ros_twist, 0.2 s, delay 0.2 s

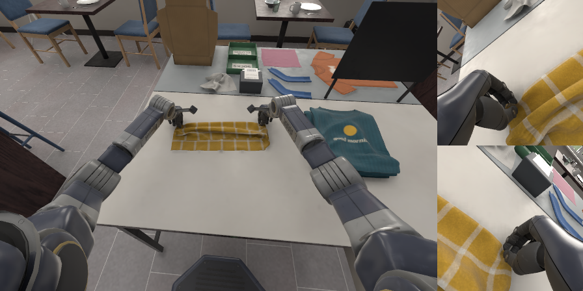R 734 -142 814, 1 0 -100, 99 12 1, 0, tips 15 45 121, 21 57 124, 4 56 124, -12 54 122, -28 56 109. L 690 240 814, 0 0 -100, -99 -12 -1, 0, tips 16 -43 122, 21 -56 125, 4 -56 124, -12 -53 122, -28 -55 109. Base. Head 5 52. Camera 109 7 1430, 61 5 -79, 9 -100 0

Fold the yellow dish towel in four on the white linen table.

right_twist: {linear: {x: -0.010, y: 0.000, z: 0.052}, angular: {x: 0.01, y: -0.08, z: 0.00}}
right_gripper: {position: 0.000}
right_thumb: {thumb_x: 0.000, thumb_y: 0.000, thumb_z: 0.000}
right_index: {index_x: 0.000, index_y: 0.000, index_z: 0.000}
right_middle: {middle_x: -0.004, middle_y: -0.005, middle_z: 0.000}
right_ring: {ring_x: 0.000, ring_y: 0.000, ring_z: 0.000}
right_little: {little_x: 0.000, little_y: 0.000, little_z: 0.000}
left_twist: {linear: {x: -0.007, y: -0.005, z: 0.051}, angular: {x: 0.01, y: -0.08, z: 0.00}}
left_gripper: {position: 0.000}
left_thumb: {thumb_x: 0.000, thumb_y: 0.000, thumb_z: 0.000}
left_index: {index_x: 0.000, index_y: 0.000, index_z: 0.000}
left_middle: {middle_x: 0.000, middle_y: 0.000, middle_z: 0.000}
left_ring: {ring_x: 0.000, ring_y: 0.000, ring_z: 0.000}
left_little: {little_x: 0.000, little_y: 0.000, little_z: 0.000}
cmd_vel: {linear: {x: 0.000, y: 0.000}, angular: {z: 0.00}}
head: {pan: 0.00, tilt: 0.00}
